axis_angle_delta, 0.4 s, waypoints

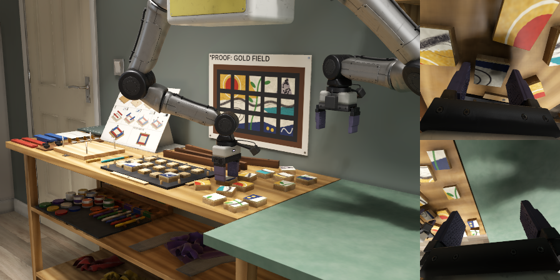R 290 -171 218, 0 0 -100, 0 -100 0, 94. L 174 156 30, 0 0 -100, -99 -12 0, 62. Base. Camera -960 -847 446, 71 68 -19, 69 -72 0

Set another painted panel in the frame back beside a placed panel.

right position: 0.0 0.0 0.0
left position: 0.0 0.1 -1.5; rotation: 1.00 0.06 0.03 0.1; gripper: 2.2
base: 0.0 0.0 0.0
